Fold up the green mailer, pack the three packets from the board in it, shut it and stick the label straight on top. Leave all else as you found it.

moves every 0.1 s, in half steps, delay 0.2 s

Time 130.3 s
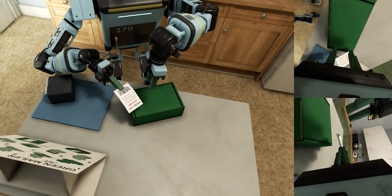C554 R483664380571520433515402487000e378688439 L511658383484598493526498404036e570619444

Re477450485
Re480452485
Re483454488
R498500501e484456490
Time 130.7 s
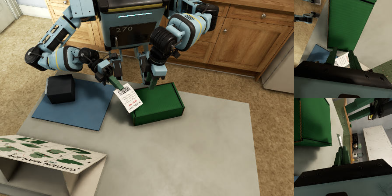C554 R483664380571520433515402487000e372677436 L511658383484598493526498404036e569619444

R497500499500500500500e490468494
Re496488497
R500500500
hold
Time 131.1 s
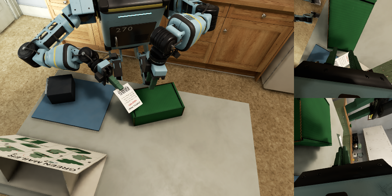C554 R483664380571520433515402487000e369669434 L511658383484598493526498404036e569619444

hold
hold
B499502497
B498507490
B496513481
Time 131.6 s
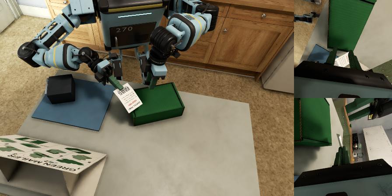C554 R483664380571520433515402487000e369668433 L511658383484598493526498404036e569619444

B494519473
B493524466
B492528461
B491531456
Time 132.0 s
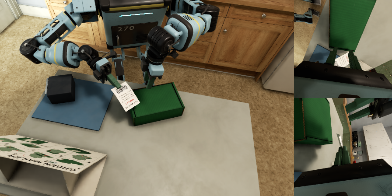C554 R480665383568520429515402486000e369668442 L509658384483598494521498402036e570619443

B491533452
B491535449
B490536449
B490535450
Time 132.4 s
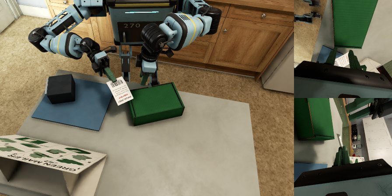C554 R474664391558520421513402485000e372668465 L503658389483598497508498400036e571619438

B491533452
B492531455
B492528460
B493523466
